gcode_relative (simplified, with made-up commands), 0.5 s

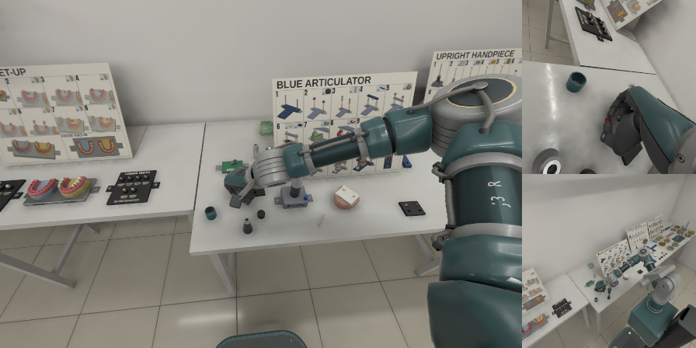R 490 21 -2, 0 0 -100, 70 72 1, 2, tips 17 34 106, 19 57 108, 6 43 69, -10 41 61, -22 40 55. Base. Head -6 49. Camera 131 -10 518, 65 -6 -75, -10 -100 0

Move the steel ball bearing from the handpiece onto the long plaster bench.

G91 G1 X0.0 Y0.0 Z0.0 A0.0 B0.0 C0.0 S12.0
M100 (thumb) 0.3 -5.3 -0.1
M100 (index) -1.1 8.8 0.0
M100 (middle) 0.0 0.0 3.6
M100 (ring) 0.1 -0.4 2.2
M100 (little) -0.6 -0.2 1.4
